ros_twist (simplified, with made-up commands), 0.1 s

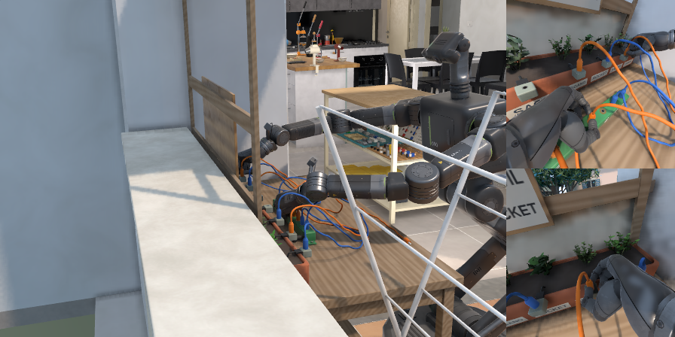R 749 -277 97, 38 61 -70, 86 -51 2, 2, tips 19 34 106, 19 58 108, 6 45 64, -10 42 57, -22 41 52. L 648 -14 40, -31 -63 -71, -91 42 3, 2, tips 20 -34 107, 19 -57 108, 7 -45 65, -10 -43 57, -22 -41 52. Base. Camera 1185 1647 685, -23 -93 -27, -97 25 -4

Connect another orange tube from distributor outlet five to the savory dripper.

right_twist: {linear: {x: -0.003, y: -0.007, z: 0.020}, angular: {x: 0.00, y: 0.00, z: 0.00}}
right_gripper: {position: 0.009}
right_thumb: {thumb_x: -0.004, thumb_y: -0.051, thumb_z: 0.001}
right_index: {index_x: -0.004, index_y: 0.040, index_z: 0.010}
right_middle: {middle_x: 0.000, middle_y: -0.017, middle_z: 0.046}
right_ring: {ring_x: 0.001, ring_y: -0.017, ring_z: 0.019}
right_little: {little_x: 0.002, little_y: -0.017, little_z: 0.016}
left_twist: {linear: {x: 0.006, y: 0.000, z: 0.016}, angular: {x: 0.00, y: 0.00, z: 0.00}}
left_gripper: {position: 0.008}
left_thumb: {thumb_x: 0.001, thumb_y: 0.052, thumb_z: 0.010}
left_index: {index_x: 0.002, index_y: -0.049, index_z: 0.018}
left_middle: {middle_x: 0.000, middle_y: 0.015, middle_z: 0.036}
left_ring: {ring_x: 0.001, ring_y: 0.006, ring_z: 0.019}
left_little: {little_x: 0.004, little_y: 0.009, little_z: 0.020}
cmd_vel: {linear: {x: 0.000, y: 0.000}, angular: {z: 0.00}}
